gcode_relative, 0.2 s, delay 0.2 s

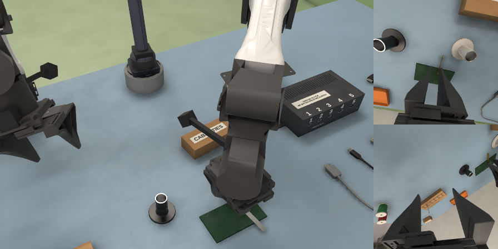R 294 -225 121, 38 21 -90, 18 94 30, 75. L 408 38 41, 0 -1 -100, -24 97 -1, 20. Camera 782 -158 594, -69 24 -69, 33 95 1

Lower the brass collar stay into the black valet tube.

T2 G91 G1 X-1.0 Y0.8 Z-3.1 A0.1 B0.1 C-0.2 S20.0
